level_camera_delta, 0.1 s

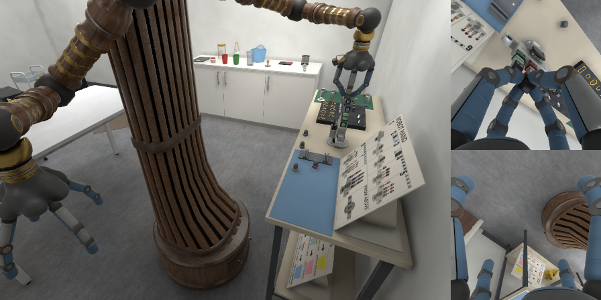R -417 467 359, 0 100 0, 43 0 90, 195, tips 0 -110 179, 109 0 179, 0 109 179, -109 0 179. L 529 390 993, 0 100 0, -89 0 46, 15, tips 0 18 177, 17 0 178, 0 -17 178, -19 0 178. Base. Camera 1448, -2 56 83, 100 3 0

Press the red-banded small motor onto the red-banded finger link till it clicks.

R500500500500500500500t500500500i500500500m500500500r500500500 L521509522501495500485t500475483i461500471m500538472r538500472 B500500500
